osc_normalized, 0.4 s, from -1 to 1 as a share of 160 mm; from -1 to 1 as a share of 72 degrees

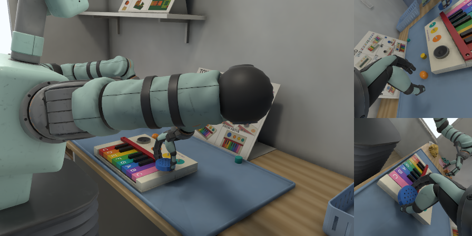R 385 -146 80, -1 0 -100, -1 100 0, 51, tips 13 7 105, 17 72 105, 3 71 105. L 529 188 109, 0 -1 -100, -50 87 -1, 45, tips 13 -11 104, 18 -68 105, 3 -69 105. Base. Camera -96 -758 474, 61 72 -32, 77 -64 4

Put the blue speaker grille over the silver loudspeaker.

[0.200, 0.573, -0.001, 0.000, 0.000, 0.000, 0.09, 0.000, 0.000, 0.000, 0.000, 0.000, 0.000, 0.000, 0.000, 0.000, 0.054, 0.085, -0.004, 0.000, 0.000, 0.000, -0.07, -0.006, 0.003, 0.000, 0.000, 0.011, 0.000, 0.000, 0.009, 0.000, 0.000, 0.000, 0.000]
